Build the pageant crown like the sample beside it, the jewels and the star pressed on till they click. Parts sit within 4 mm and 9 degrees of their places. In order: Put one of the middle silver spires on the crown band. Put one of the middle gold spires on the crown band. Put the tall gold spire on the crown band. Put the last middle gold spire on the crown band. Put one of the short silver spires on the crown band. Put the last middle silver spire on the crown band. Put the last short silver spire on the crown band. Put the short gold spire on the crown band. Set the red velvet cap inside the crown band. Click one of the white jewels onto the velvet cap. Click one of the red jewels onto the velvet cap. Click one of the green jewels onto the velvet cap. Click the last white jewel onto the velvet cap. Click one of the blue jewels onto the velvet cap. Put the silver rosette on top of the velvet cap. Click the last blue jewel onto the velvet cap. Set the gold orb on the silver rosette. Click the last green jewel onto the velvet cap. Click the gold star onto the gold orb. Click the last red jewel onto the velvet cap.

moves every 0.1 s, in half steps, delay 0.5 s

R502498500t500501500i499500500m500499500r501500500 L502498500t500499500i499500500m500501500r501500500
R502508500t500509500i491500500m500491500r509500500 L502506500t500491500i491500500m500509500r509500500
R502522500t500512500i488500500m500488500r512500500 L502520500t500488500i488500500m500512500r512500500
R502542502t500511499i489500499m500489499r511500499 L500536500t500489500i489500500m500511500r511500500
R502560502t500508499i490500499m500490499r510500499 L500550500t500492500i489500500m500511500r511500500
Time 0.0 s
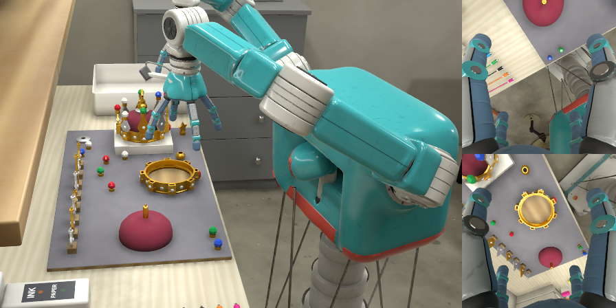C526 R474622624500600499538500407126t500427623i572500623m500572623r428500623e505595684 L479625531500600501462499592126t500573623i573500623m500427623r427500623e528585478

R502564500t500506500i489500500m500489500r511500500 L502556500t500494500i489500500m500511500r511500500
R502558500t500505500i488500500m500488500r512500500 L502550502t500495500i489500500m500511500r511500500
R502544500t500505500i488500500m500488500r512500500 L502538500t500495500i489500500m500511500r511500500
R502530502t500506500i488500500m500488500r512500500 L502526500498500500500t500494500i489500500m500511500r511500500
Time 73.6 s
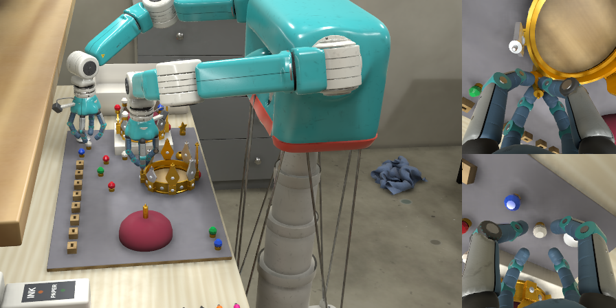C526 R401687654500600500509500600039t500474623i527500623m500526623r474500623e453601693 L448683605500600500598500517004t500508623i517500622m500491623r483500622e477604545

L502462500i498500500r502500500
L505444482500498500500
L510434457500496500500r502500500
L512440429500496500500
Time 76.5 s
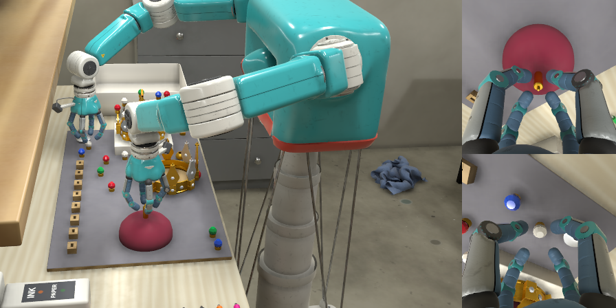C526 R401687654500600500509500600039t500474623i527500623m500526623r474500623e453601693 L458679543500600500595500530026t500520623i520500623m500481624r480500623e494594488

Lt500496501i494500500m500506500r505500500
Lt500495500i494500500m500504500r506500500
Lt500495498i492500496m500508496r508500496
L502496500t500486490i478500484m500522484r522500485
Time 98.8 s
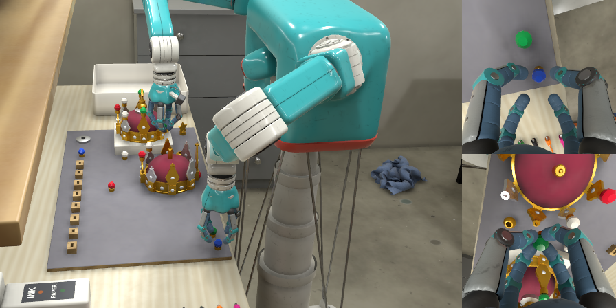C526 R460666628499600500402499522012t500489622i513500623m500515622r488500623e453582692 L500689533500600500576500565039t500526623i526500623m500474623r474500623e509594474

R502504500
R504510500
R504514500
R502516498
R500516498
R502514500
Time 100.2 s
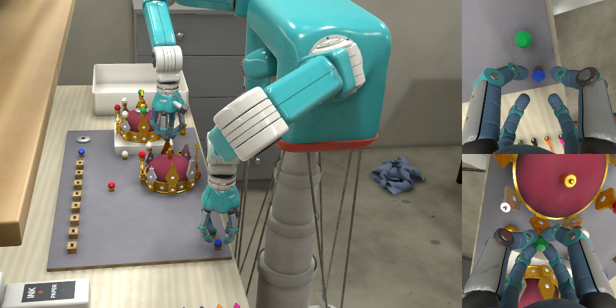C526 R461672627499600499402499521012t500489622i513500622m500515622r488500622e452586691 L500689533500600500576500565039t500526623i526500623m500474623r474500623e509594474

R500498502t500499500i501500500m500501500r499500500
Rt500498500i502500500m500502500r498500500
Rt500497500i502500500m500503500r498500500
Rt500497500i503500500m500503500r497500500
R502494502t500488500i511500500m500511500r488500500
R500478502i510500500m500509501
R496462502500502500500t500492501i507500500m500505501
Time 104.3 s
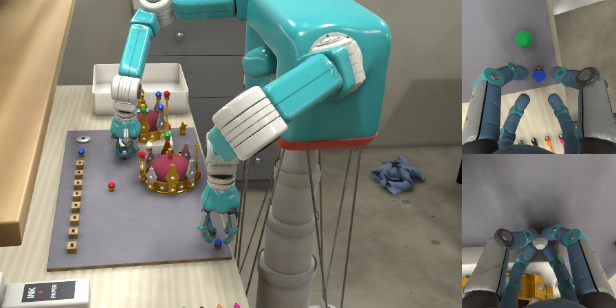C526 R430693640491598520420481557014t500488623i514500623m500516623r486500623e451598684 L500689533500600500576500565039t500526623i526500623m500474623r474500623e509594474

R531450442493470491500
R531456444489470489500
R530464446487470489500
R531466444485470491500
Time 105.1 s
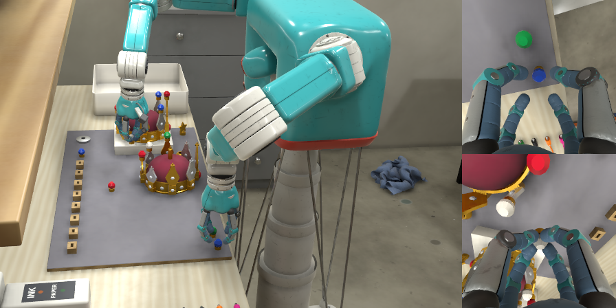C526 R438671622495599514405491529011t500490623i512500622m500515623r488500622e450586679 L500689533500600500576500565039t500526623i526500623m500474623r474500623e509594474

R533514440496474500500e505510444
R526530458498480500500e506518454
R514532477500488500500e504524474
R507526493
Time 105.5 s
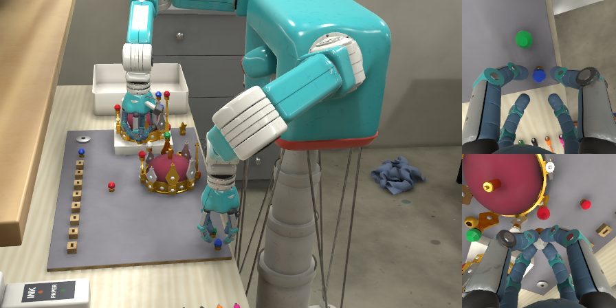C526 R445665609499600503400499507011t500490623i512500622m500515623r488500622e450585674 L500689533500600500576500565039t500526623i526500623m500474623r474500623e509594474

R502512498
hold
hold
R504496500503500508500
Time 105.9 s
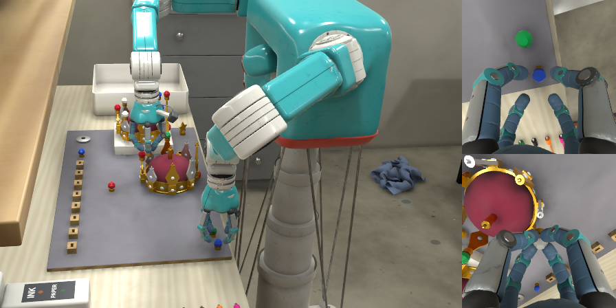C526 R452668596500600500401500487011t500490623i512500622m500515623r488500622e451588663 L500688533500600500576500565039t500526623i526500623m500474623r474500623e509594474

R508494501507500519500r531501476
R510494499510500525500
R508496499512500525500
R508500499510500521500
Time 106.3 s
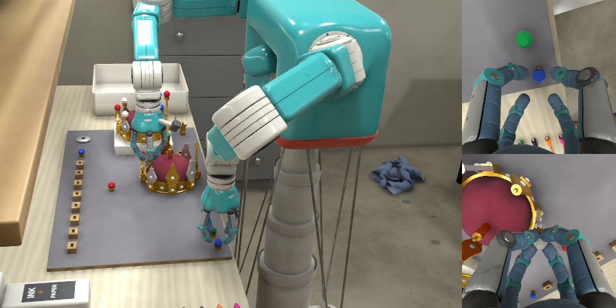C526 R452672595500600500401500485011t500490623i512500622m500515623r488500622e451591661 L500689533500600500576500565039t500526623i526500623m500474623r474500623e509594474

R508502499507500517500
R506500500505500510500
hold
hold
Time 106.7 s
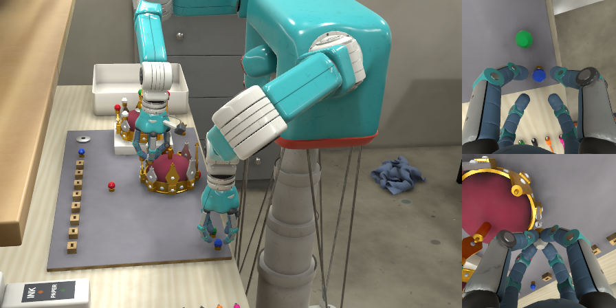C526 R453671595489599504402489485011t500490623i512500622m500515623r488500622e452588657 L500689533500600500576500565039t500526623i526500623m500474623r474500623e509594474

R500502500
R500506500498500498500
R500510500
R500512500i467501473r531501476
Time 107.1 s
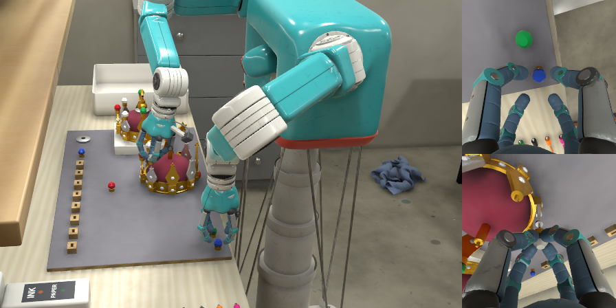C526 R454672595476597510404478484011t500490623i512500622m500515623r488500622e454586651 L500689533500600500576500565039t500526623i526500623m500474623r474500623e509594474

R502514500
R502514500
R502520500
R502530500i467501472r531501476
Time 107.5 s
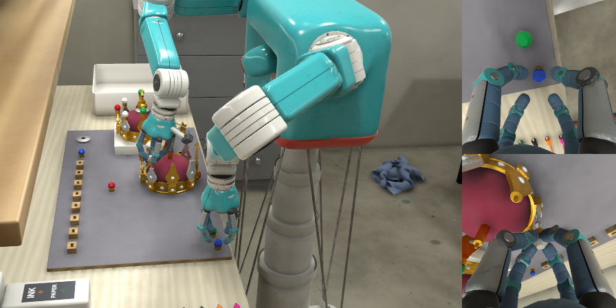C526 R454673594477597510404478484011t500490623i512500622m500515623r488500622e454587651 L500689533500600500576500565039t500526623i526500623m500474623r474500623e509594474

R502530502i468500473r532500475
R502530506
hold
hold
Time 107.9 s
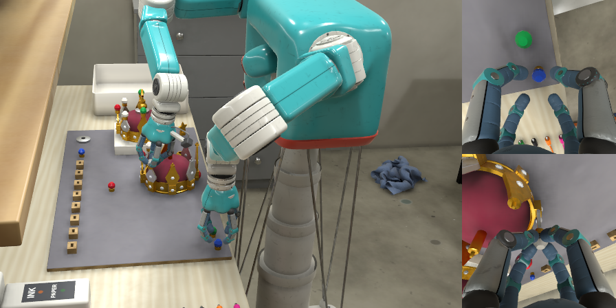C526 R454675594477597510404478484011t500490623i512500622m500515623r488500622e454589651 L500689533500600500576500565039t500526623i526500623m500474623r474500623e509594474

R500514504t500519487i474500481m500470480r525500483 L498512504t500495500i495500500m500505500r504500500
R500500504t500507496i490500495m500489495r510500495 L500526506t500494500r505500500
R500498504t500499500i501500500m500501500r499500500 L500528504t500494500i495500500m500506500r505500500
Rt500498500i502500500m500502500r498500500 L502518502t500494500i494500500m500506500r505500500
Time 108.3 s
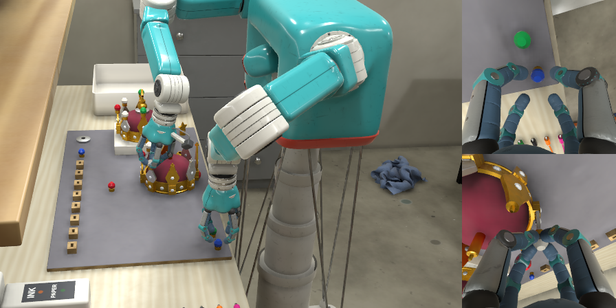C526 R454676594475596510404477484012t500491622i511500622m500515623r488500621e454589650 L500689533500600500576500565039t500526623i526500623m500474623r474500623e509594474

Rt500497500i502500500m500503500r498500500 L502510500t500494500i494500500m500506500r505500500
R500496502t500497500i503500500m500503500r497500500 Lt500494500i494500500m500506500r505500500
R500480502t500486500i513500500m500512500r486500501 Lt500494500i494500500m500506500r506500500
R496462504500502500500t500479500i521500500m500519500r476500501 Lt500494500i494500500m500506500r506500500
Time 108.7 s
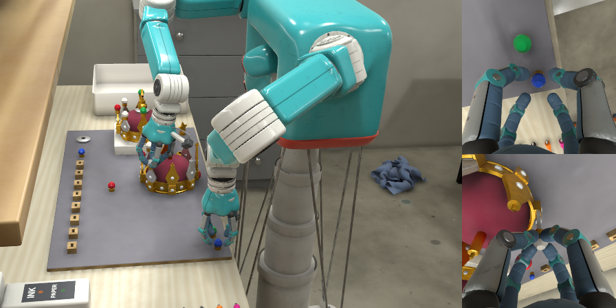C526 R454675594476597510404478484013t500490623i512500623m500516623r487500622e454589651 L500693534500600500576500565030t500521623i522500623m500478623r477500623e508598475

R476454520498508502500i517500500m500514500r483500501 Lt500500499i494500499m500501499r506500499
R451458538496514502500r491500501 Lt500493497i491500496m500510495r508500496
R431474555496520502500 L502498500498500500500t500483490i478500486m500524485r521500487
R423490564494524502500 L502494502t500475483i467500474m500535474r532500475
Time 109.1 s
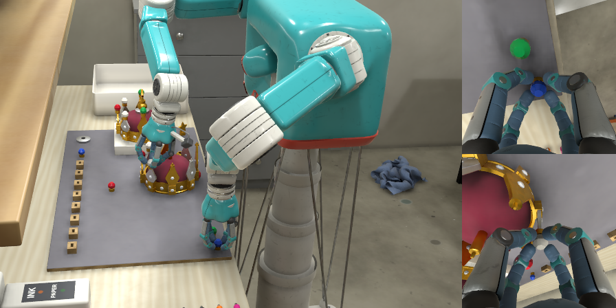C526 R454675595477597510404479484019t500486623i515500623m500519623r485500622e454589651 L500695534500600500576500565018t500515624i517500624m500483624r482500623e508599476

R422502570492526499500 L500478506t500474481i465500471m500537470r534500472
R424506572492528495500 L497458514i467500472
R426512574491532491500 L491444537
R428514574489532489500 L483438567i467500473
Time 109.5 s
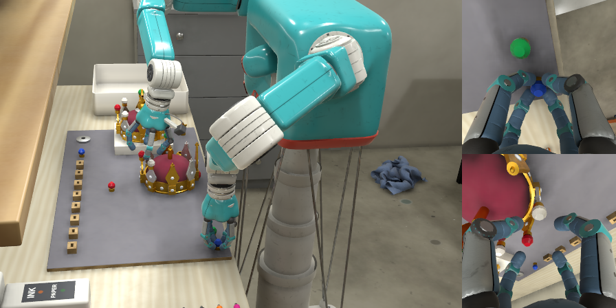C526 R448667599477597510403478490055t500466623i533500623m500534624r465500623e452583657 L500695534500600500576500565016t500514624i514500624m500484624r485500624e508599476

R429516579489532487500 L477444586e433488561
R431520581489532487500 L474452594e428492576
R435522581491530487500 L472456598e431492583
R439522583493530487500 L472458600e439494585
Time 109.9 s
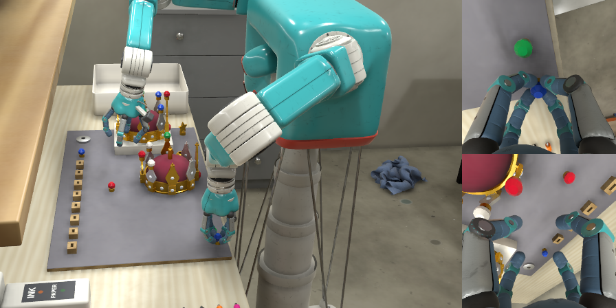C526 R429667616481598509403480514056t500466623i535500623m500535624r465500624e450584677 L499689536500600500576500565012t500511623i512500623m500485623r487500623e505595477

R443522584495530490500 L474462598e447492588
R447526584497530494500 L474466598
R451530586498528498500 L472468600
R455532585500526500500 L472472600
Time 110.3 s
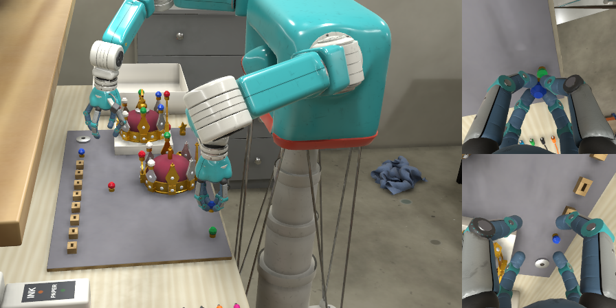C526 R416671631491600504407490535056t500466623i535500623m500535624r465500624e451588687 L494679552500600500576500565012t500511623i512500622m500486623r486500623e494594488

R464534571500522500500 L477482590
R476536552500514500500 L482490575
R487534531500508502500 L486500551
R495526516 L491506531
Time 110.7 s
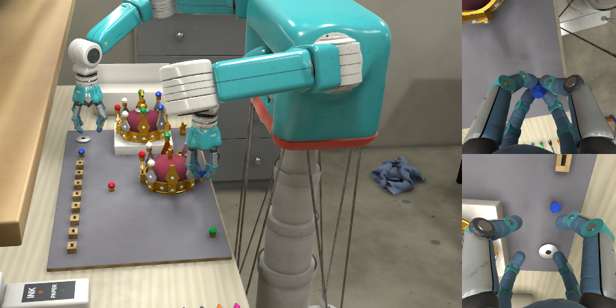C526 R403677650500600500417500556056t500466623i535500623m500535624r465500624e453595694 L488671574500600500576500565012t500511623i512500622m500486623r487500623e482592507

R500514504 L497506514
hold
R502496500 L502498500t500476483i468499474r534499472
hold
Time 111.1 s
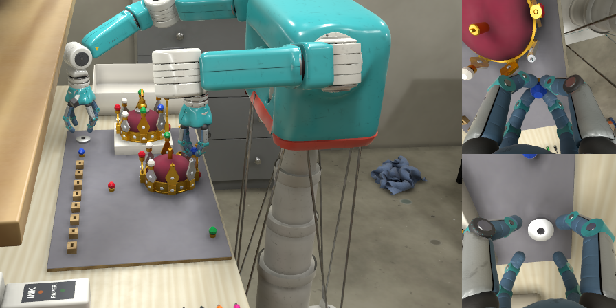C526 R395686667501600500428501569056t500466623i535500623m500535624r465500624e454604695 L482667596500600500576500565012t500511623i512500622m500486623r487500623e476592528

hold
Li468499474m499537470r534499472
L502502500i468499474m499537470r534499472
L502508500i468499474m499537470r534499472
